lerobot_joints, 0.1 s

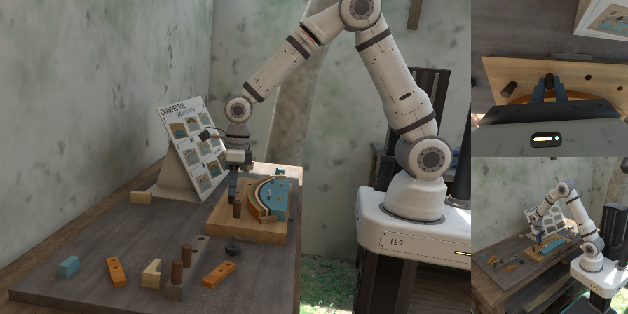R joints 79 27 113 0 39 -3, 150 -473 94, 1 0 -100, -97 -24 0, 19. Torso joints 469. Base. Camera 1165 -223 457, -94 -23 -25, -26 96 7
{"j1.pos": 79.4, "j2.pos": 27.0, "j3.pos": 113.3, "j4.pos": 0.4, "j5.pos": 39.4, "j6.pos": -3.4, "grip.pos": 17, "t1.pos": 469.0, "forward.pos": 0.0, "left.pos": 0.0, "turn_left.pos": 0.0}

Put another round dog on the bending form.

{"j1.pos": 79.4, "j2.pos": 27.6, "j3.pos": 113.5, "j4.pos": 0.4, "j5.pos": 38.7, "j6.pos": -3.4, "grip.pos": 0, "t1.pos": 469.0, "forward.pos": 0.2, "left.pos": 0.0, "turn_left.pos": 0.0}
